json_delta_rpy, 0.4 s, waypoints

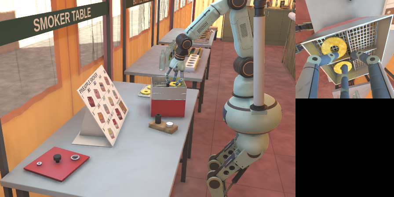R 377 75 207, 20 -13 -97, 83 -50 23, 36, tips 0 -26 146, 22 12 147, -23 13 147. Base. Camera 149 1821 785, 20 -91 -37, -97 -22 2

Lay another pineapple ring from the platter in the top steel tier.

{"arm": {"position": {"x": 47.4, "y": -69.3, "z": 25.5}, "rotation": {"roll": 2.3, "pitch": 1.7, "yaw": -6.2}, "grip": 0.26, "thumb": {"thumb_x": 0.0, "thumb_y": -0.2, "thumb_z": 0.3}, "index": {"index_x": 0.3, "index_y": 0.1, "index_z": 0.0}, "middle": {"middle_x": 0.2, "middle_y": -0.1, "middle_z": 0.0}}, "base": {"forward": 0.1, "left": -0.1, "turn_left": 0.0}}
